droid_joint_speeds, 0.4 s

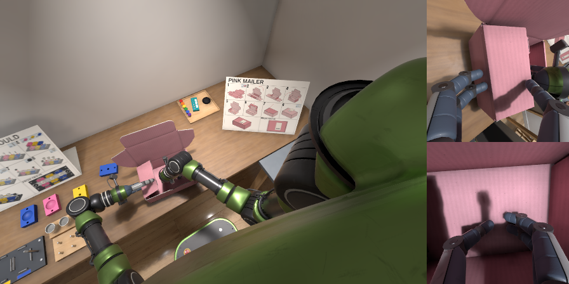R joints -24 -4 92 29 -63 109, 450 -22 20, 18 -8 -98, -11 -99 6, 19, tips 0 -15 144, 12 19 146, -12 22 145. L joints 14 -2 86 76 -104 58, 463 114 94, 24 -63 -74, -32 -77 56, 70, tips 0 57 146, 12 -34 147, -12 -25 145. Torso joints 726. Base. Camera 87 -34 914, 42 -26 -87, -52 -85 0

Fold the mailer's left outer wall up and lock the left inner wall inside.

[0.00, 0.00, 0.00, 0.00, 0.00, 0.00, 0.82, 0.000, 0.000, 0.000, 0.000, 0.000, 0.000, 0.000, 0.000, 0.000, -0.07, -0.05, 0.12, -0.12, 0.12, 0.05, 0.56, 0.000, -0.040, 0.000, 0.000, 0.003, 0.000, 0.000, -0.017, 0.006, 0.000, 0.000, 0.000, 0.000]
